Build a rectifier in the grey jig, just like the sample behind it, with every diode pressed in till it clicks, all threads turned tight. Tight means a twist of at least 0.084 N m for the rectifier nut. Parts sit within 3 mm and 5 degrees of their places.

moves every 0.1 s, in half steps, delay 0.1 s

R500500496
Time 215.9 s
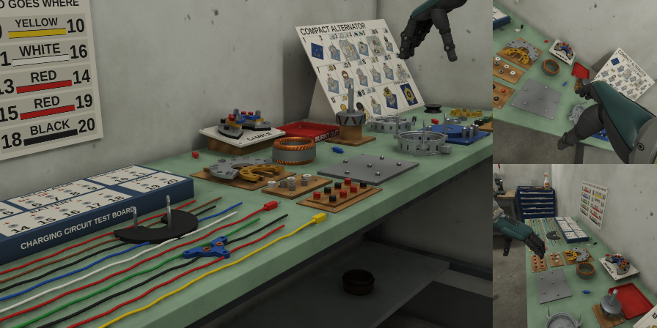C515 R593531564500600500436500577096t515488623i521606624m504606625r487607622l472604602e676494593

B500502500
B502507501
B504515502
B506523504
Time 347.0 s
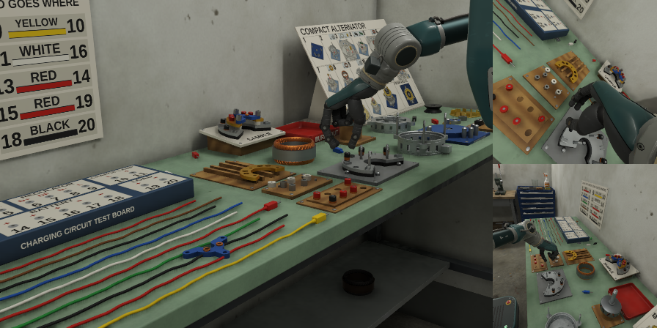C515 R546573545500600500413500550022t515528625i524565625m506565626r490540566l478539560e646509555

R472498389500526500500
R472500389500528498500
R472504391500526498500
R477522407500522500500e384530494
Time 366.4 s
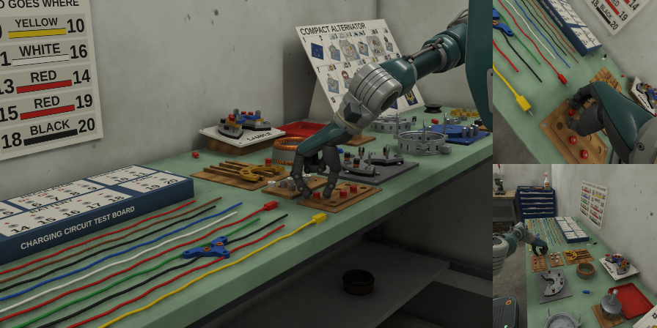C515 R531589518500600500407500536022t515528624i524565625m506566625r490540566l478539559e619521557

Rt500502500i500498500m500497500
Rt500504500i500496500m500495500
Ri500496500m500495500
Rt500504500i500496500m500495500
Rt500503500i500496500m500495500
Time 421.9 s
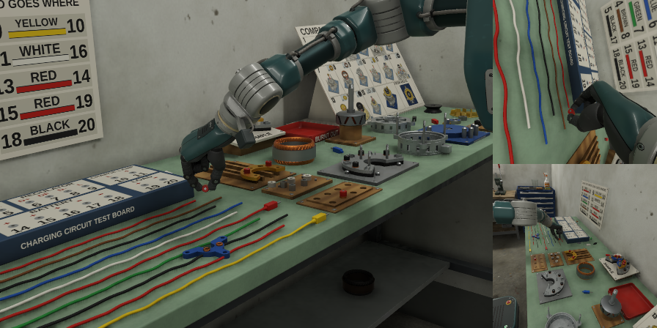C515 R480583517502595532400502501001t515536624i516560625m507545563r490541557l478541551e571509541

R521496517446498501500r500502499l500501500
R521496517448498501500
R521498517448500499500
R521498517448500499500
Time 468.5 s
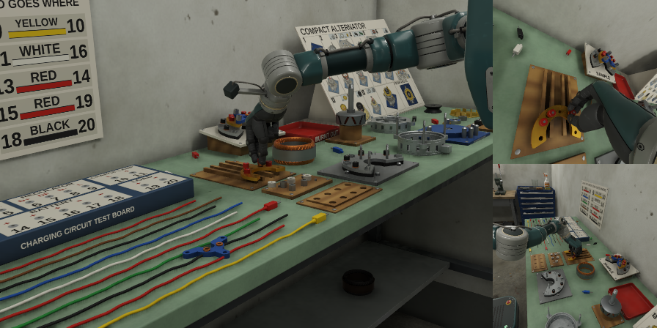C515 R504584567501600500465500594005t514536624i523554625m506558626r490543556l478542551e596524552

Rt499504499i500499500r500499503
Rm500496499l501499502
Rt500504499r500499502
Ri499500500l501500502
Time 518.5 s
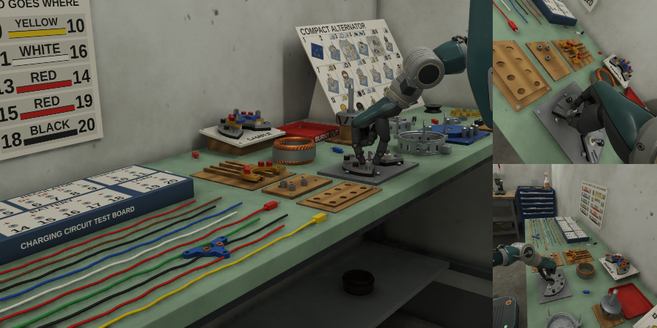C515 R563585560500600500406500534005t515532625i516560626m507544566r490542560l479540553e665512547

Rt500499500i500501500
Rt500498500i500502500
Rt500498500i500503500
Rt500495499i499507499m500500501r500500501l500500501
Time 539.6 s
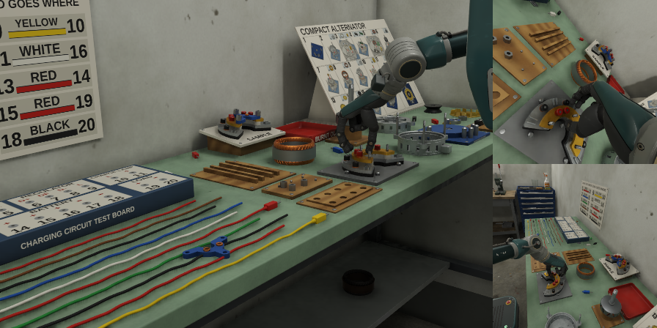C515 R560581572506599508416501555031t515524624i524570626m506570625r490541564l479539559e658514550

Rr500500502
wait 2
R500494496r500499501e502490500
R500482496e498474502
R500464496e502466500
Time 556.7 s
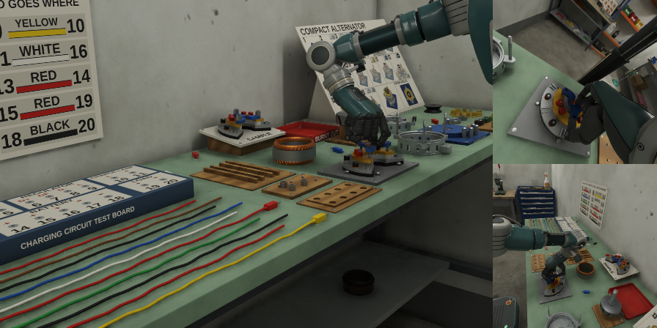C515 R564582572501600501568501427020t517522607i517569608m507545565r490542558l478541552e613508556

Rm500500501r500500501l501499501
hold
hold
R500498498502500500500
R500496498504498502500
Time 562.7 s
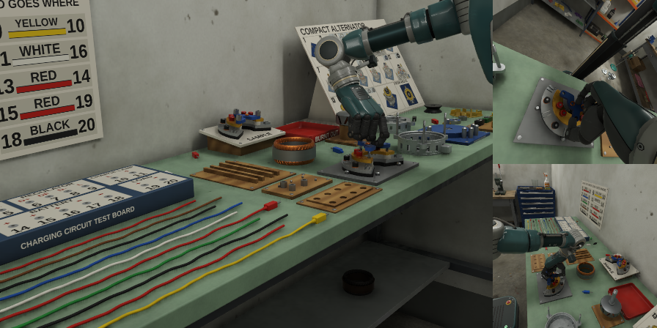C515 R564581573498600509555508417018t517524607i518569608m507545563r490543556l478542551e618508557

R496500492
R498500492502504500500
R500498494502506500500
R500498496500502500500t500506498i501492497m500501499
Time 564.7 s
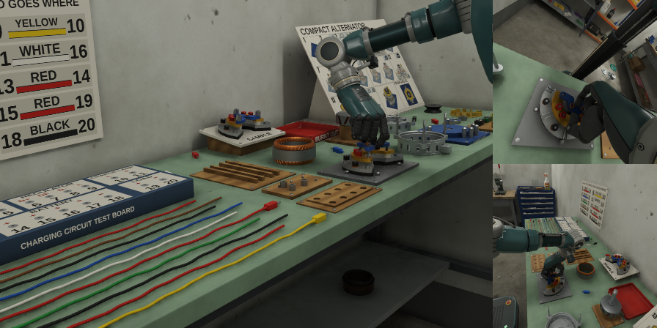C515 R565581572498600509554508417008t518532604i518564607m507546563r490543556l478542551e618507557

R496500500t499498501i500496499m500499501
R496496498t499493502i499503500m500499505r500499502l501498502
R498494498t497489504i498511501m500498508r500498507l500499504
Rt498487502i498513500m500500506r500498509l500498505
R502494496i498510500m499500506l500499504
Ri500504499m499500505r500500504l500500502
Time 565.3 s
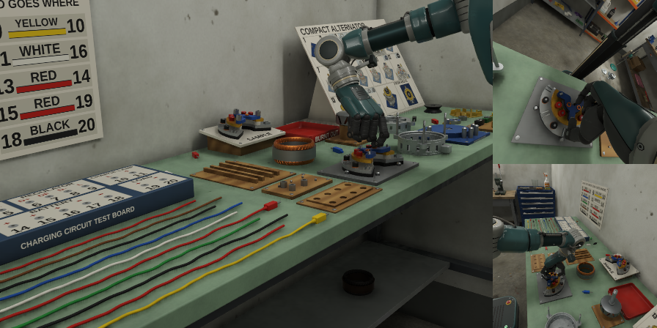C515 R564581572498600509554509417022t516521608i517573608m507544570r490541562l478540555e618507557

Ri500501500l501500502
Rr500500501
Rl501500502
hold
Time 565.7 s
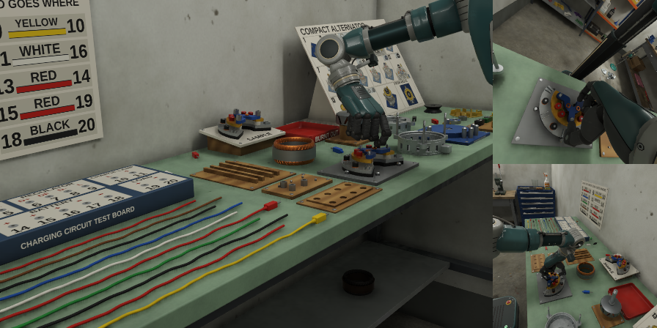C515 R564580572498600509554509416029t516517607i516578608m506544574r490540566l479539558e619507557

hold
R500486496l500500501
R500474496
R500470498
R500474498
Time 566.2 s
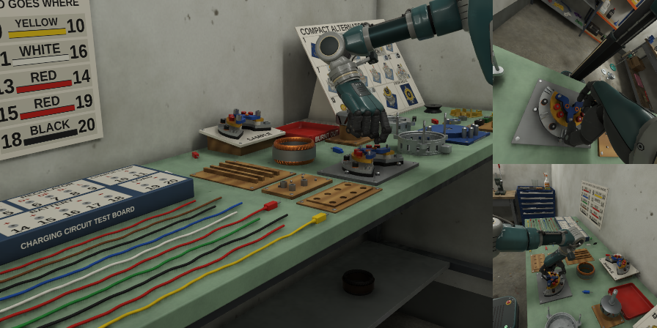C515 R564577572498600509554508416029t516517607i516578608m506544574r490540566l479539559e620505557

R500484498
hold
R502498496
hold
hold
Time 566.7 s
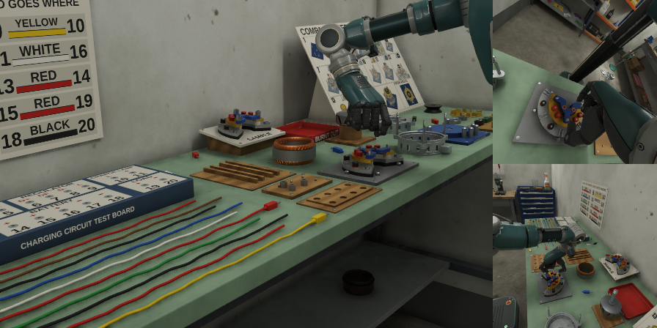C515 R564575572498600509554509416029t516517607i516578608m506544574r490540566l479539560e620504557

hold
Rt501498504i499503506
Rt502491512i498511514
Rt502481516i499521516
Rt498476512i500523509
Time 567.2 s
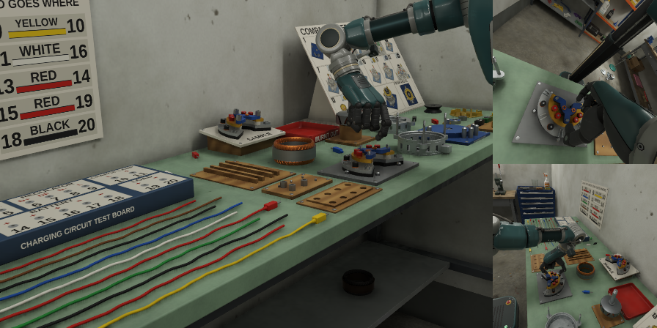C515 R564575572498600509554509416045t518507619i514591622m506544574r490540566l479539560e620504558

Rt499482504i501514502
Rt498490499i501506499
Rt499495499
hold
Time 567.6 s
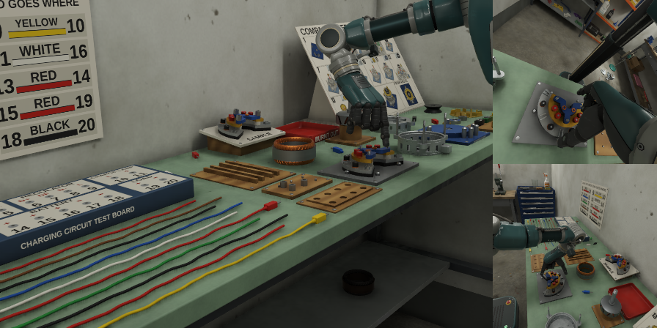C515 R564575572498600509554508416070t516490623i515606624m506544574r490540566l479539560e620504558

Rt500499500
R500496496t500508502i500497501
R494488492500506500500t500512502i500492502
R487478487500512500500t500513501i500488501
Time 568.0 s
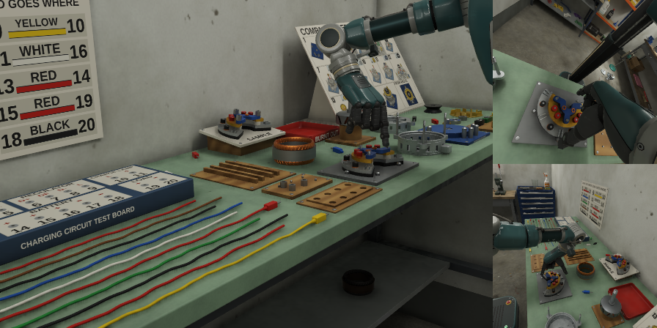C515 R564574572498600509553508416063t515494625i515601625m506544574r490540566l479539560e620504558

R477482477500522500500t500511500i500489500
R468492470498532500500t500510500
R464498466498536500500t500511499i500492499
R464500466498536502500t500512500i500489500e496506498
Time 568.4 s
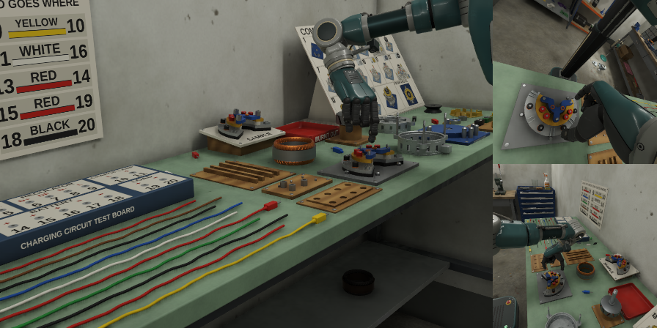C515 R558572567500600508534507406043t515508625i515588625m506544574r490540566l479539560e619505557

R464500466498536502500t500511500i500488500e494500500
R464498466498538502500t500510500i500488500
R462498464498538502500t500509500i500488500
R464498464496538502500t500508500i500489500
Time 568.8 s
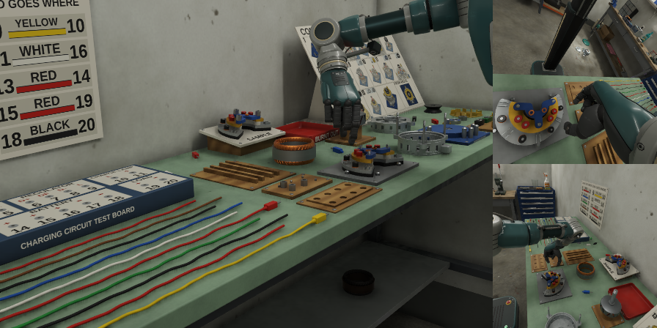C515 R550572560501600506507506400022t515521624i515573625m506544574r490540566l479539560e619505557

R464498466496536502500t500504500i500495500
R464498466498536502500t500503500i499496500
R464500466498536502500t500502499i500496499
R464500466498536502500t501514497i502485496m500500498r500500498l500500498
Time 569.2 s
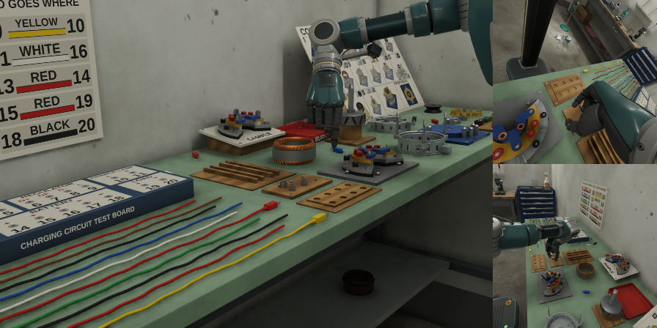C515 R543572554501600504484504401015t515526624i515567626m506544574r490540566l479539560e619507557

R464498466498538502500t500502500i500498500m501500500r500500499l500499500
R464500466498538502500t501509498i501491498m500500498r500500498l500500499e502500500
R466502466498536502500t499495502i498507502m500500501r500500501l500500501
R468504468498536502500i499506501
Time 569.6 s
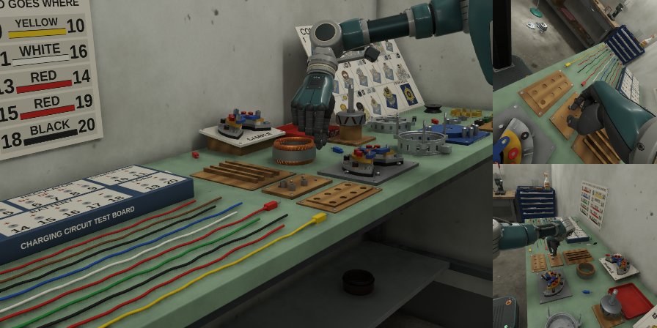C515 R534572546501600502454502411002t516534623i516558624m506544573r490540565l478539559e620507557

R473510473498536502500
R475516477498536502500t500497500
R479528479498524502500
R481540479500512502500
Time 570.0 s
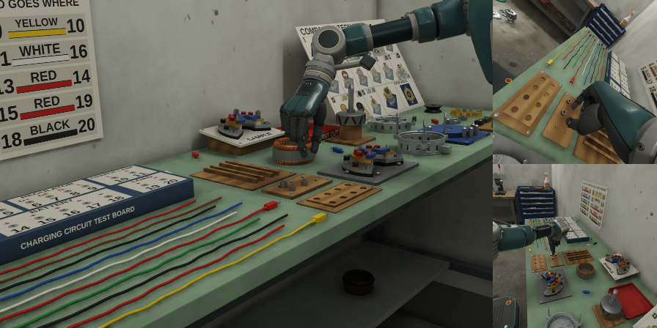C515 R528576541500600500435500424012t515528624i515565625m506544574r490540566l478539559e621510557

R487542485
R494536492e488512497
R500520496
R500504498500500500500
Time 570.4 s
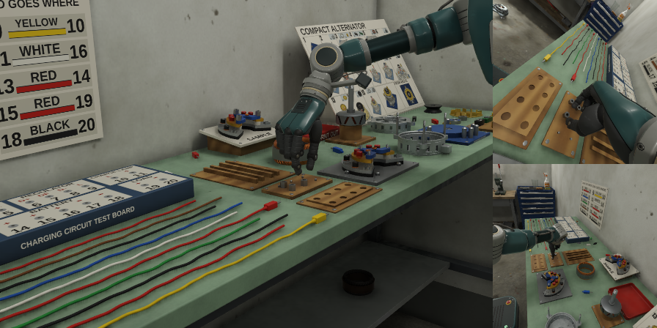C515 R526583540500600500433500425012t515528624i515565625m506544574r490540566l478539559e618512556

R502498496
hold
R500502496
R500510498500508500500
R500520498500516500500
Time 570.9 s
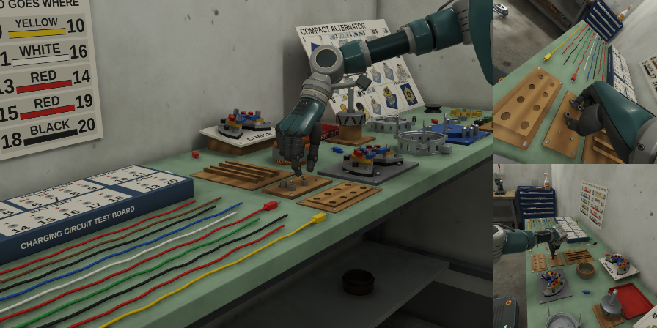C515 R526584540500600500432500427012t515528624i515565625m506544574r490540566l478539559e618513556

R502524498
R502520496
R500512496
hold
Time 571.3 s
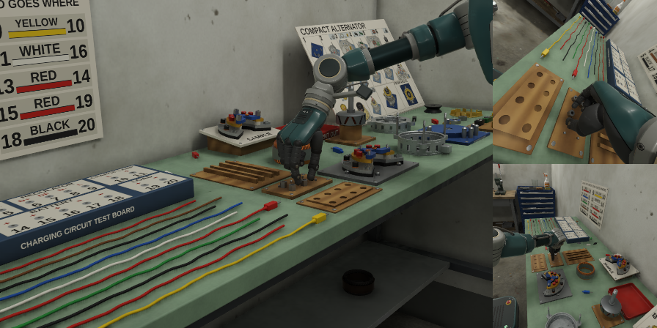C515 R527588540500600500428500430012t515528624i515565625m506544574r490540566l478539559e619515555

hold
R500498498t500504500i500498500
Rt500506500i500496500
Ri500496500
Rt500505500i500495500
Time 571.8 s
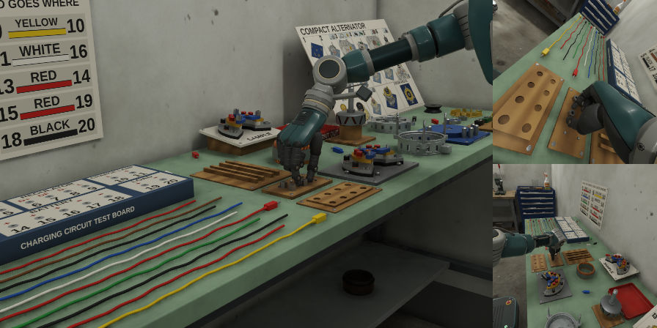C515 R527588540500600500428500430006t515532624i515562625m506544574r490540566l478539559e619515555

Rt500504500i500495500
Rt500504500i501495500
Rt500502499i500498499
Rt501506498i501494498m500500498r500500498l501500499
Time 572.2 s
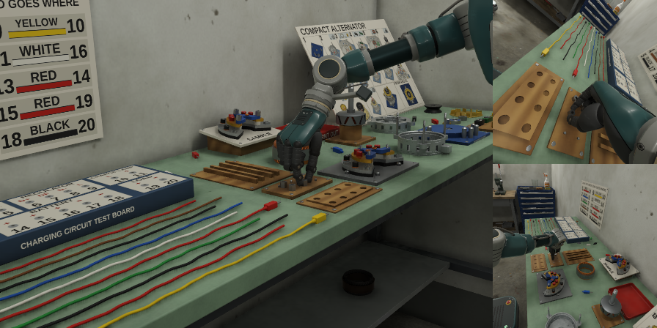C515 R527588540500600500428500430002t515534625i516559626m506544574r490540566l478539559e619515555

Rt501509497i501492497m500500497r500500497l501500497
Rm500500497
Rm500500497r500500497l501500497
Ri501492498m500500497r500500497l501500498
Rm500500497l500500498
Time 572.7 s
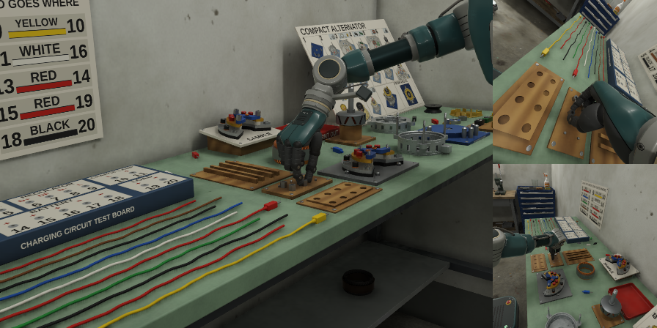C515 R527588540500600500428500430001t515535624i516559625m506544571r490540563l479539556e619515555

R500496498t501510497i502490497m500500497r500500497l500500498
R500484498t501511496i502489496m500500497l500500498
R502466498t501512496m500500497r500501497l500501498
R510444501m500500497l500501498
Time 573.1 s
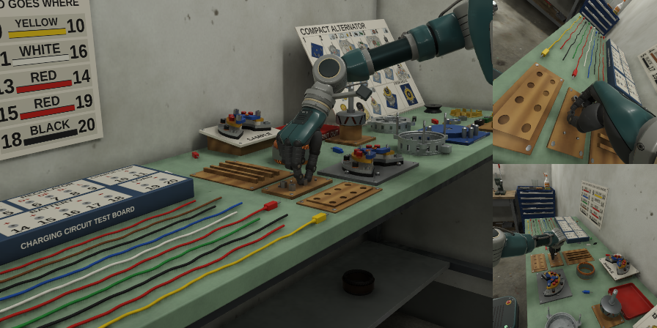C515 R526586540500600500428500430001t515535624i516558625m506544567r490540559l479539553e619513556

R520434509502498500500m500500497
R537440518500478500500r499501498l500501499e524470507
R555458527500456500500
R572478538500444500500
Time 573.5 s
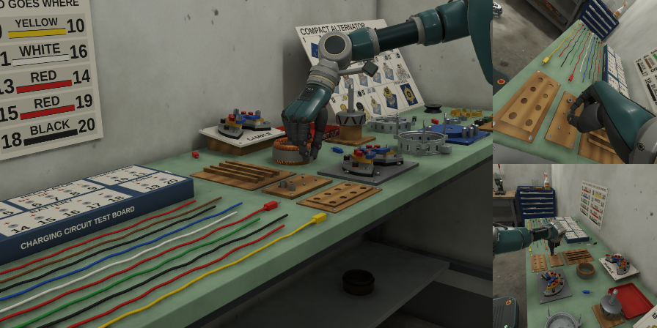C515 R533574543500600500436500423001t515535624i516558625m506544564r490541557l478541552e625508557

R582490544498442498500m500501499r500502499l500501499
R588498546498442498500
R586500544500442498500
R580500540500446500500e512490501
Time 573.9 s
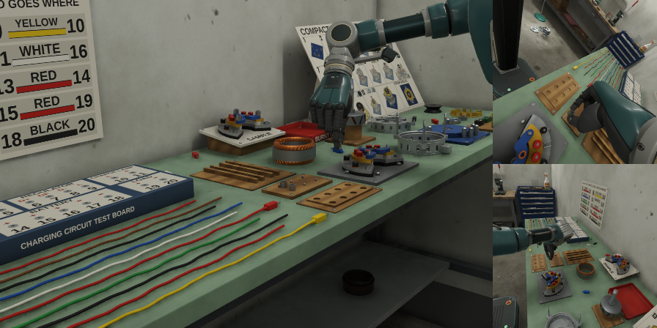C515 R550572552500600500473500404001t515535624i516558625m506545563r490543556l478542551e630507557

R570500534500452500500
R547510522500468498500
R527518511500482498500
R510514503
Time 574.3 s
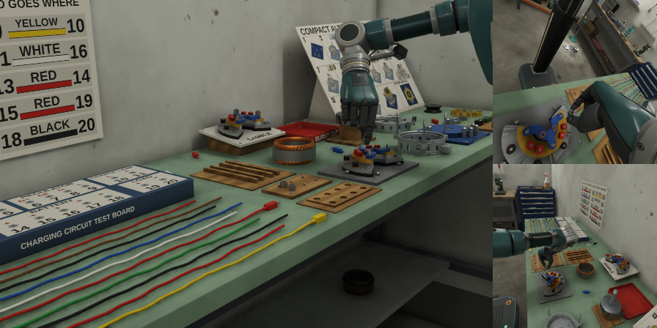C515 R562574559500600500502500400001t515535624i516558625m506545563r490543556l478542551e631506557

hold
hold
hold
R500504496
R500508498
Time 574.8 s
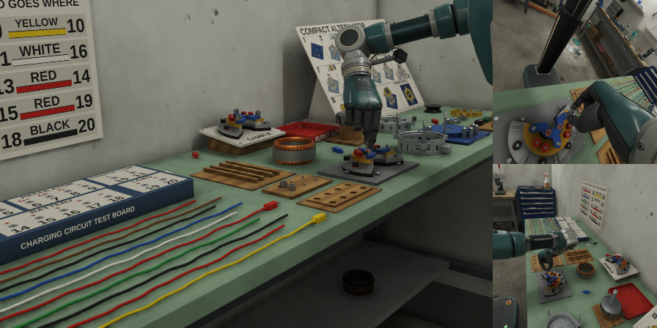C515 R563575560500600500504500400001t515535624i516558625m506545563r490543556l478542551e631507557

R500510498
R500508496
R500508496
R500508496
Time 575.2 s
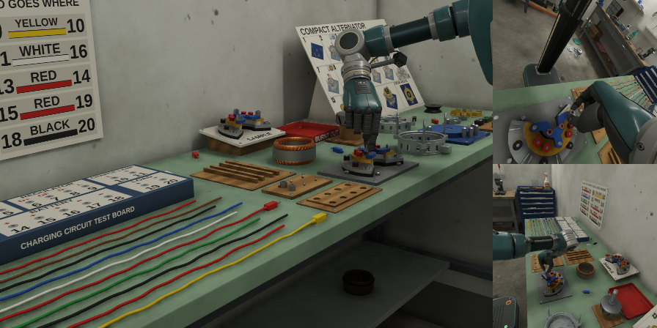C515 R563577560500600500504500400001t515535624i516558625m506545563r490543556l478542551e631507557

hold
hold
R500500496500524500500
R500498496500554500500
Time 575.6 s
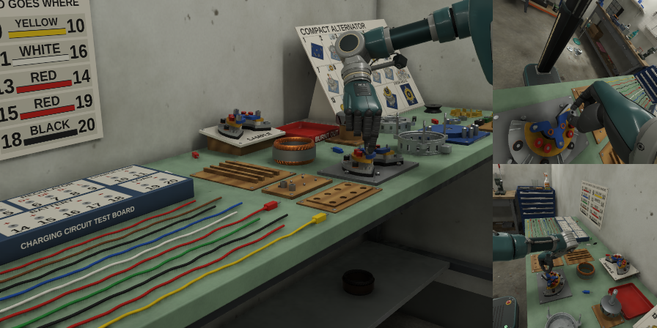C515 R563578560500600500504500400002t515535624i516558625m506545563r490543556l478542551e630508557

R500498498502586500500e574488490
R500500498502608500500
R502500498502618500500
R502500498500618500500
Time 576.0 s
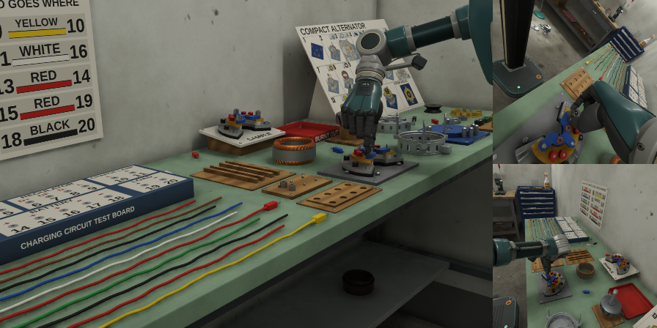C515 R563578560501600501440501420002t515535624i516558625m506545563r490543556l478542551e649505553

R500500498500600502500t503512497
R500500498502580502500
R502500498502570500500e535480486
R502500498500566500500
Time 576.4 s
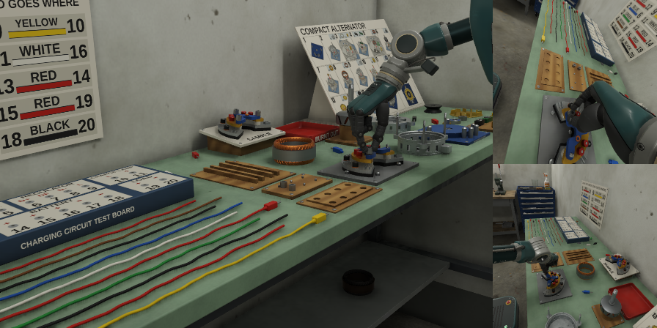C515 R563578560501600501403501476002t515535624i516558625m506545563r490543556l478542551e661501549

R502500498500564500500
R502500496500562500500
R500500496500560500500
R500500496500564500500e504524494
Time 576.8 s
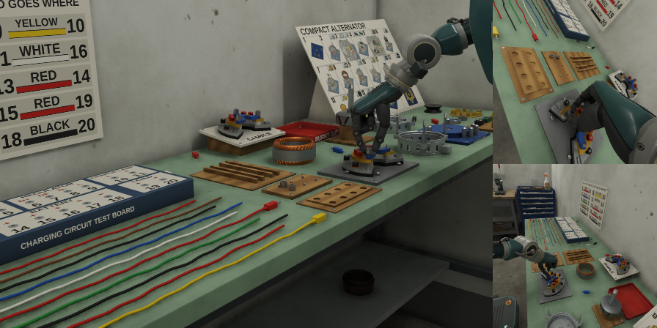C515 R563578560500600500402500522001t515536624i516559625m506545563r490543556l478542551e664500548

R500502496502574500500
R502500498502582500500
R500500498502594500500
R500502498502608498500
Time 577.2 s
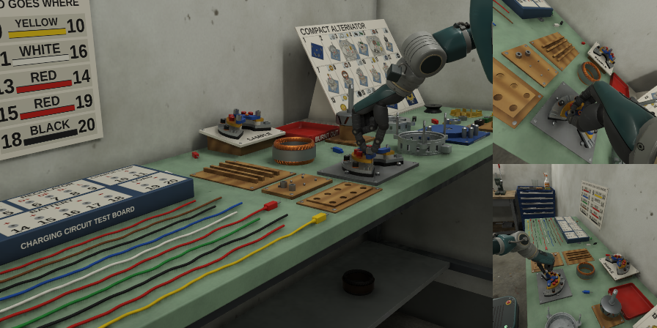C515 R564578560500600500423500563001t516536624i516559625m506545563r490543556l478542551e662505548

R500500498502610498500
R500500498502598498500
R502500498500570498500
R502500498500538498500
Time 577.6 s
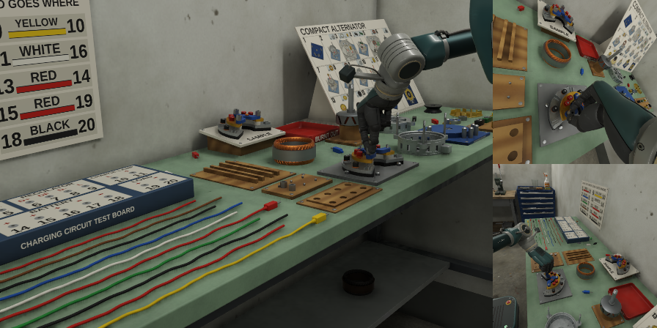C515 R564578560500600500487500599001t516536625i516559625m506545563r490543556l478542551e648516551

hold
R502500496500504498500
hold
R500500498500500500500
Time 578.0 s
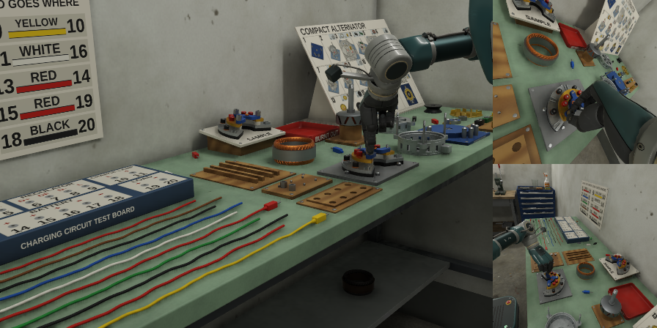C515 R564578560500600500504500600001t516536625i516559625m506545563r490543556l478542551e644519551

hold
hold
R500500498500498500500t501506498i501494498
R498498498500492500500t499500500i500499500
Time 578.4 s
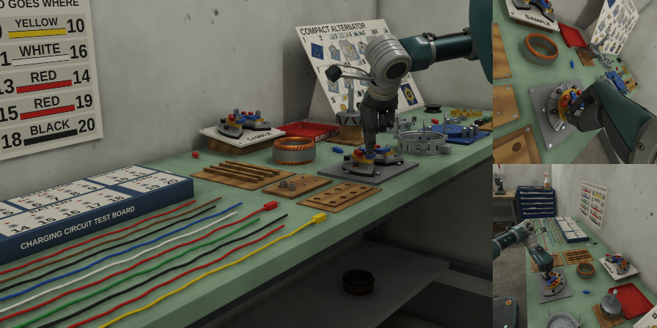C515 R564578560500600500504500600001t516536625i516559625m506545563r490543556l478542551e644519551

R500498498500476500500t500499500i500501500
R500498498500454500500t500499500i500502500
R500498498500422500500t501498500i500502500
R500496498500398500500t500498500i499503500
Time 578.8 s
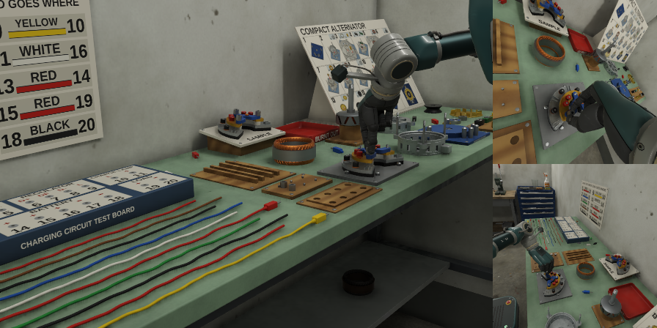C515 R563578560501600500479500598005t516533625i516560625m506545563r490543556l478542551e652514550

R502494496500394502500t500496500i500503500
R500496496498402502500i500502500
R498496498498412502500i500501500m500500502r500499502l500499501
R498496500500424502500t499499500m500499506r500498506l501498505
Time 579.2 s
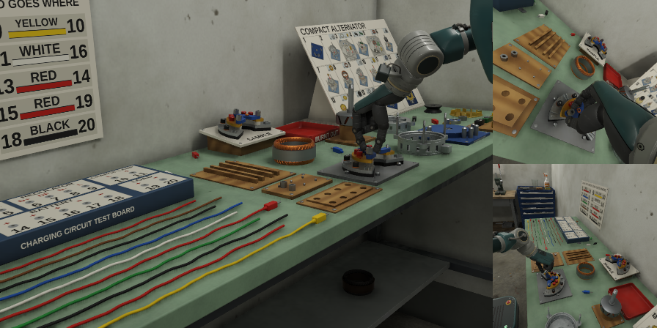C515 R564578560501600500419501558010t516529625i516563625m506545563r490543556l478542551e663505547

R500496498500432502500m500499504r500499504l500498504
R500498498498436502500t499500500m500499507r500497504l501498504
R500498498498436502500i499500500m500501504r500498504l501499504e490492507
R498498498500434502500m500501504
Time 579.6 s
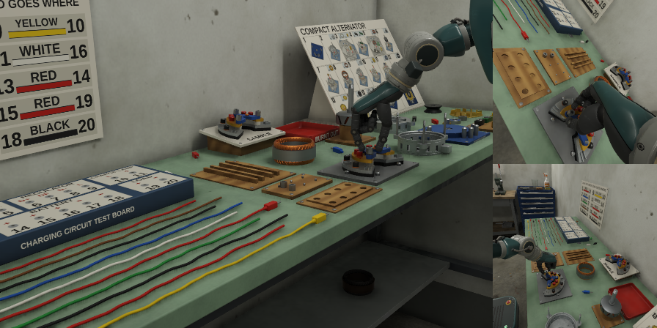C515 R564577560501600500401501512010t515529625i516564625m507544570r490540561l478539556e664502547

R498498496500434500500m500500502l500500503
R500498494500432500500m500500502r500500502
R500498494500420500500
R500498496500402500500m500500502r500501501
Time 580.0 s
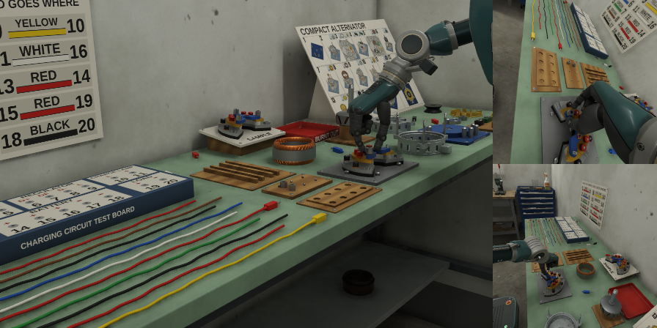C515 R564577560501600501407501463010t515529625i515564626m507544573r490539565l478539559e658505550

R498500496498388500500r500501501
R498500496498382500500e403530523
R500500496498388500500
R502500496500402500500t500502500i500499500
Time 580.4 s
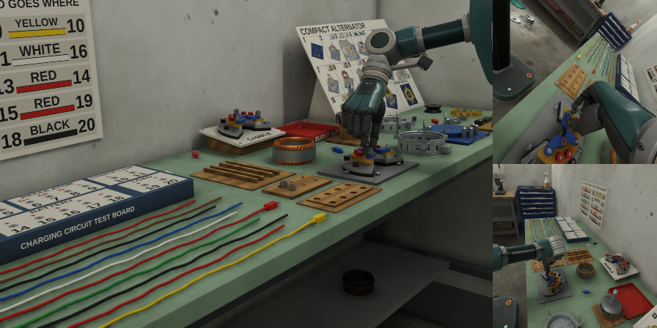C515 R563577560500600500462500407010t515529625i515564626m507544574r490540566l478539559e639511555

R502502496500432500500t500507500i501495500e442506507
R502502498502464498500i501494500
R502500500502486498500t500506500i501494500
Rt500501499i500494500
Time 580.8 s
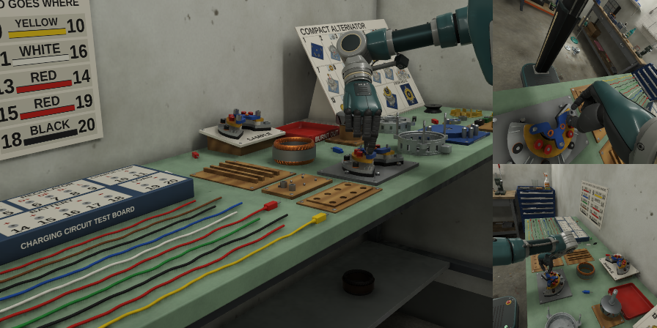C515 R563578560500600500502500400004t515533625i516560626m507544574r490540566l478539559e632512556

Rt500505498i500496498
Rt501510497i501492497m500499498r500500498l501500499
Rt501514496i502489495m500500497r500500497l501500497
hold
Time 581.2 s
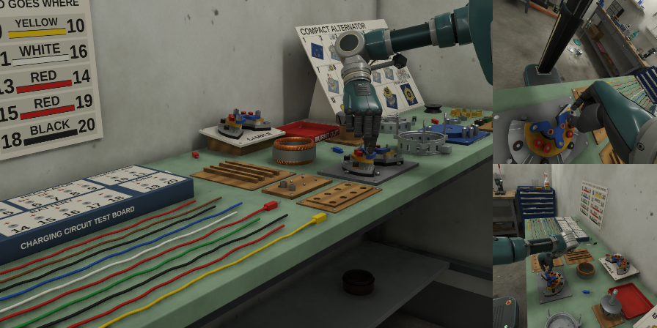C515 R563578560500600500504500400002t515535625i516559626m507544574r490540566l479539559e631512556

R502498496500506500500i502488496m500500497r500500497l501500497
R502500496500528500500m500500497r500500497l501501497
R502500496502556500500m500500497
R502500496502586500500m500500497r500500497l500500498
